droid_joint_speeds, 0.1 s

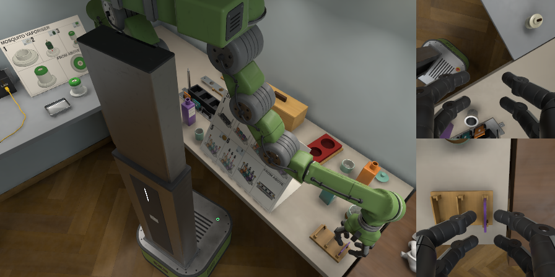R joints 94 25 4 69 138 122 148, 42 -688 91, 0 1 -100, -25 -97 -1, 21, tips 18 -18 146, 18 18 147, -18 18 146, -18 -18 146. L joints 72 -46 85 78 111 158 -99, 174 481 244, 0 0 -100, 75 67 0, 39, tips 18 28 147, 18 -28 147, -18 -28 147, -18 27 147. Torso joints 831. Base. Camera -528 -538 1039, 54 38 -75, 57 -82 -1

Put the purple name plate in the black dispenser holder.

[0.00, 0.02, -0.03, -0.04, 0.04, -0.07, 0.04, 0.84, 0.000, 0.000, 0.000, 0.000, 0.000, 0.000, 0.000, 0.000, 0.000, 0.000, 0.000, 0.000, 0.00, 0.00, 0.00, 0.00, 0.00, 0.00, 0.00, 0.68, 0.000, 0.000, 0.000, 0.000, 0.000, 0.000, 0.000, 0.000, 0.000, 0.000, 0.000, 0.000, 0.000, 0.000, 0.000, 0.00]
